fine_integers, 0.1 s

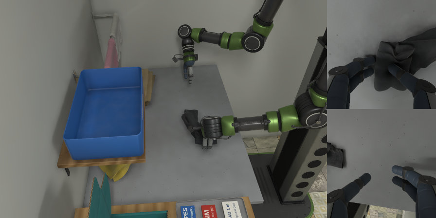R 437 -316 97, -2 17 -98, 9 -98 -17, 39, tips 0 -29 145, 12 28 146, -12 28 146. L 401 59 21, 0 -18 -98, -5 -98 18, 26, tips 0 22 144, 12 -21 146, -12 -21 146. Base. Camera 599 876 1001, -1 -73 -68, -100 4 -3
43742,-31611,9696,-29646,-1304,123,3938,0,-2884,14528,1151,2769,14645,-1151,2759,14646,40109,5863,2051,29644,-798,30,2628,0,2196,14449,1152,-2139,14619,-1152,-2146,14619,0,0,0

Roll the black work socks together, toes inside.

43780,-31601,9694,-29640,-1304,132,3944,0,-2892,14523,1151,2781,14639,-1152,2772,14639,40022,5608,1799,29349,-788,-17,2432,0,2085,14495,1151,-1973,14554,-1152,-1970,14552,1,-4,0
